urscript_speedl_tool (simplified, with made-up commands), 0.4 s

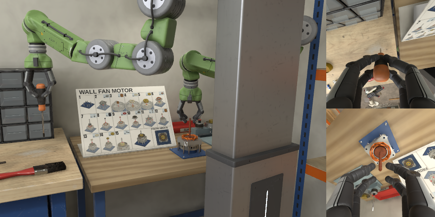R 119 275 1221, 3 96 26, -99 0 11, 22, tips 18 -19 146, 18 19 146, -18 18 147, -18 -19 147. L -452 154 1071, 0 100 0, 98 0 18, 7, tips 19 13 146, 18 -11 146, -18 -10 146, -18 12 146. Base. Camera 423, 0 19 98, 100 -1 0

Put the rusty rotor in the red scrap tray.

right: speedl(in_tool([0.003, 0.000, 0.015, 0.00, 0.00, 0.00]), a=5)
right: rq_move(212)
right: set_thumb([0.000, 0.003, 0.001])
right: set_index([0.000, -0.004, 0.001])
right: set_middle([0.000, -0.004, 0.000])
right: set_ring([0.000, 0.004, 0.000])
left: speedl(in_tool([0.000, 0.000, 0.000, 0.00, 0.00, 0.00]), a=5)
left: rq_move(255)
left: set_thumb([0.000, 0.000, 0.000])
left: set_index([0.000, 0.000, 0.000])
left: set_middle([0.000, 0.000, 0.000])
left: set_ring([0.000, 0.000, 0.000])
set_base([0.000, 0.000, 0.000])
